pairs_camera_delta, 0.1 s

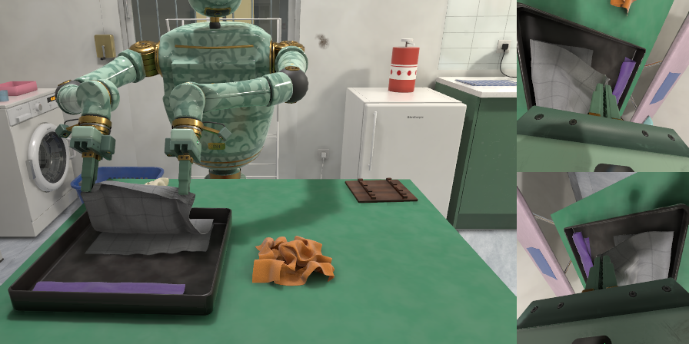R -370 32 865, -2 98 -22, 3 22 98, 3. L -160 38 859, -1 97 -23, -2 -23 -97, 3. Base. Camera 479, -1 -93 -36

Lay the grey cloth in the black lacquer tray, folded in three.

R: position x=+0 y=+12 z=-7 rotation rx=+0.8 ry=+0.0 rz=-0.2 grip=+2 | L: position x=-1 y=+13 z=-6 rotation rx=+1.1 ry=+0.1 rz=+0.0 grip=-1
